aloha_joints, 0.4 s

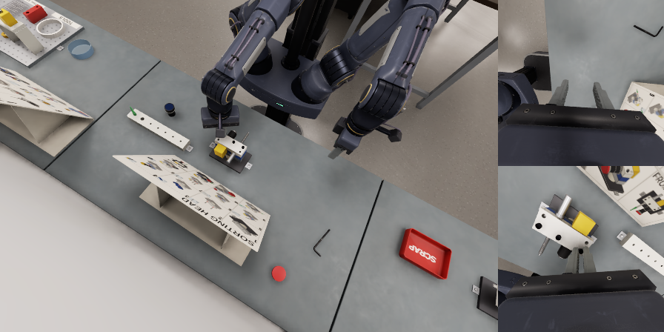R joints -60 61 -66 80 36 73 138, 506 -31 969, 0 0 -100, 62 -78 0, 8. L joints -28 8 -37 97 -16 74 86, 403 320 1057, 0 0 -100, 100 0 0, 48. Torso joints 495. Base. Camera 838 204 1648, -37 -13 -92, -50 86 9
[-0.497, 0.138, -0.650, 1.700, -0.275, 1.283, 1.495, 0.44, -1.049, 1.070, -1.160, 1.397, 0.627, 1.268, 2.408, 0.07, 0.495, 0.000, 0.000, 0.000]

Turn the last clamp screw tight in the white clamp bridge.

[-0.497, 0.138, -0.650, 1.700, -0.275, 1.283, 1.495, 0.43, -1.064, 1.107, -1.220, 1.396, 0.685, 1.295, 2.694, 0.21, 0.495, 0.000, 0.000, 0.000]
